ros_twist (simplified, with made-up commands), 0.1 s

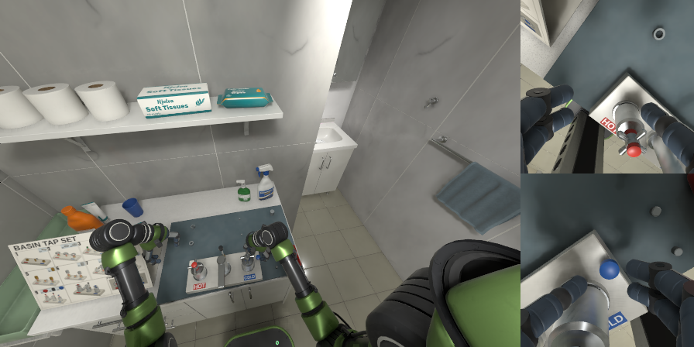R 425 -64 995, -2 -2 -100, -50 -86 2, 35, tips 0 -27 145, 12 25 146, -12 25 146. L 459 285 1113, 0 1 -100, 57 -82 -1, 60, tips 0 39 146, 12 -38 147, -12 -37 147. Base. Camera 114 -15 1792, 71 -14 -69, -19 -98 0

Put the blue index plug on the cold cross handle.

right_twist: {linear: {x: 0.000, y: 0.000, z: 0.000}, angular: {x: 0.00, y: 0.00, z: 0.00}}
right_gripper: {position: 0.034}
right_thumb: {thumb_x: 0.000, thumb_y: 0.000, thumb_z: 0.000}
right_index: {index_x: 0.000, index_y: 0.000, index_z: 0.000}
right_middle: {middle_x: 0.000, middle_y: 0.000, middle_z: 0.000}
left_twist: {linear: {x: 0.000, y: 0.000, z: 0.000}, angular: {x: 0.00, y: 0.00, z: 0.00}}
left_gripper: {position: 0.060}
left_thumb: {thumb_x: 0.000, thumb_y: 0.000, thumb_z: 0.000}
left_index: {index_x: 0.000, index_y: 0.000, index_z: 0.000}
left_middle: {middle_x: 0.000, middle_y: 0.000, middle_z: 0.000}
cmd_vel: {linear: {x: 0.000, y: 0.000}, angular: {z: 0.00}}
